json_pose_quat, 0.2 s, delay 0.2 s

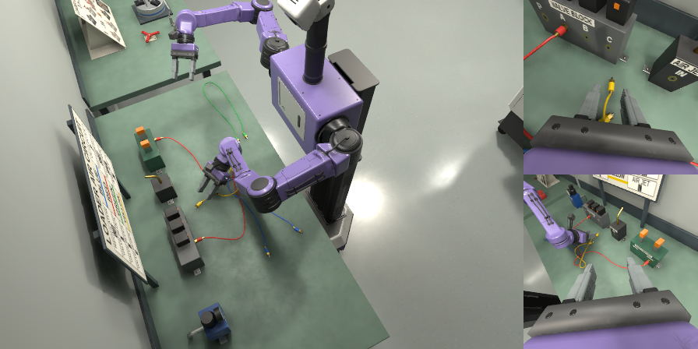R 411 -361 1169, 45 67 -59, 83 -56 -1, 56. L 512 10 915, 72 25 -64, 33 -95 0, 38. Base. Camera 545 753 2155, -18 -49 -85, -90 43 -5
{"right": {"position": [0.411, -0.361, 1.169], "rotation": [0.214, -0.789, -0.418, -0.396], "gripper": 0.056}, "left": {"position": [0.512, 0.010, 0.915], "rotation": [0.071, -0.894, -0.150, -0.416], "gripper": 0.038}, "base": [0.000, 0.000, 0.000]}

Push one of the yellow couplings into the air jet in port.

{"right": {"position": [0.412, -0.360, 1.169]}, "left": {"position": [0.544, 0.017, 0.882], "rotation": [0.079, -0.891, -0.167, -0.415]}}
